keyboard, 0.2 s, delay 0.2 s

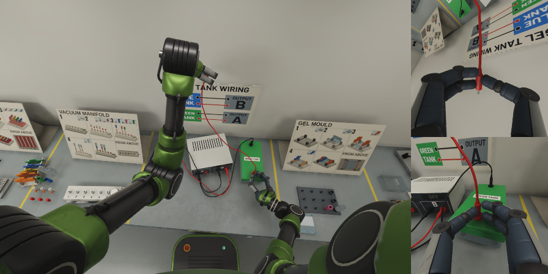R 251 885 338, -22 18 96, 97 -6 23, 5, tips 0 -11 145, 12 11 146, -12 11 146. L 7 430 523, 51 74 44, -72 9 69, 4, tips 0 11 128, 12 -10 130, -12 -11 130. Base. Head 0 57. Camera 1828, 0 84 54, 100 0 0

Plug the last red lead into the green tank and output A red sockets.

R> z18 thumb 0 1 0 L> x4
